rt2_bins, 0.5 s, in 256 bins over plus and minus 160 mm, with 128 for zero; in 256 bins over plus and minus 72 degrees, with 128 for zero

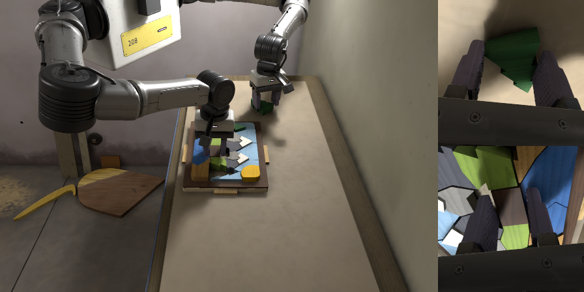R 448 -148 55, 0 -1 -100, -81 -58 0, 32. L 426 146 47, 0 0 -100, -59 -81 0, 52. Base. Camera 915 -758 653, -47 64 -61, 80 60 0

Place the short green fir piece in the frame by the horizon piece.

0 127 124 153 128 128 128 168 129 124 159 128 128 125 130 128 128 128
